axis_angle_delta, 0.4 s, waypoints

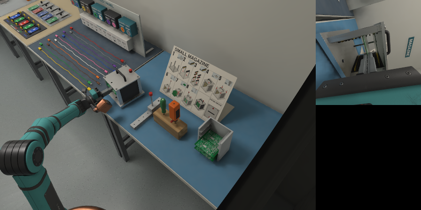R 761 322 101, 97 -25 0, 0 0 100, 0. Base. Camera 174 -600 1142, 47 45 -76, 61 -78 -8

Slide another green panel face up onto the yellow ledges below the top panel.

position: 2.1 -0.6 -0.1; rotation: -0.06 -0.33 -0.94 0.5
base: 0.0 0.0 0.0
